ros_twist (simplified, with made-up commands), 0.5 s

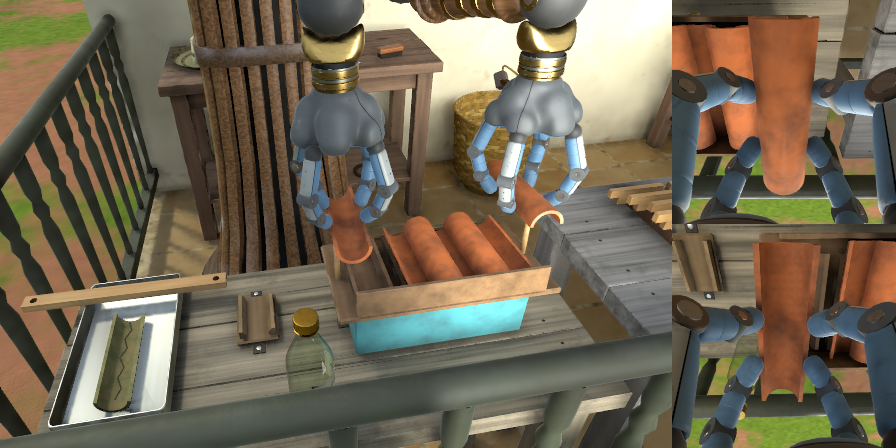R 616 67 235, 7 2 -100, 71 71 7, 56, tips 0 -38 178, 37 6 177, 4 37 177, -38 -6 177. L 610 349 221, 9 0 -100, -70 71 -6, 68, tips 0 44 178, 44 0 178, 0 -44 178, -44 0 178. Camera 1202 -33 655, -79 12 -60, 17 99 -3

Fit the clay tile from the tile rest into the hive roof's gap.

right_twist: {linear: {x: 0.020, y: 0.054, z: -0.101}, angular: {x: 0.01, y: -0.01, z: 0.00}}
right_gripper: {position: 0.041}
right_thumb: {thumb_x: 0.000, thumb_y: 0.000, thumb_z: 0.000}
right_index: {index_x: 0.000, index_y: 0.000, index_z: 0.000}
right_middle: {middle_x: 0.000, middle_y: 0.000, middle_z: 0.000}
right_ring: {ring_x: 0.000, ring_y: 0.000, ring_z: 0.000}
left_twist: {linear: {x: 0.001, y: -0.001, z: 0.000}, angular: {x: 0.00, y: 0.00, z: 0.00}}
left_gripper: {position: 0.053}
left_thumb: {thumb_x: 0.000, thumb_y: 0.000, thumb_z: 0.000}
left_index: {index_x: 0.000, index_y: 0.000, index_z: 0.000}
left_middle: {middle_x: 0.000, middle_y: 0.000, middle_z: 0.000}
left_ring: {ring_x: 0.000, ring_y: 0.000, ring_z: 0.000}
